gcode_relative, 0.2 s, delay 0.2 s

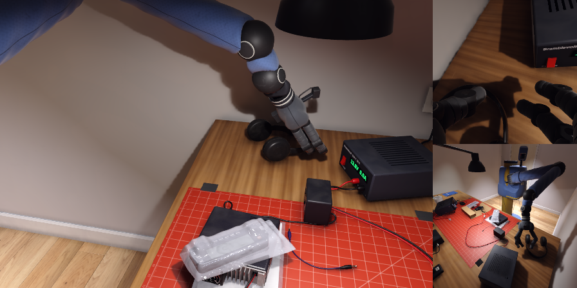R 672 -891 73, 41 -47 -78, -90 -33 -27, 55, tips 0 -38 177, 15 51 179, -15 28 179. Camera -261 -826 571, 84 19 -50, 22 -98 0

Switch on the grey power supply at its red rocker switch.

G91 G1 X-6.3 Y14.0 Z30.2 A0.0 B0.0 C0.0 S134.5
M100 (thumb) 0.0 -16.3 -0.8
M100 (index) 0.0 14.2 -0.8
M100 (middle) 0.0 13.9 -0.6
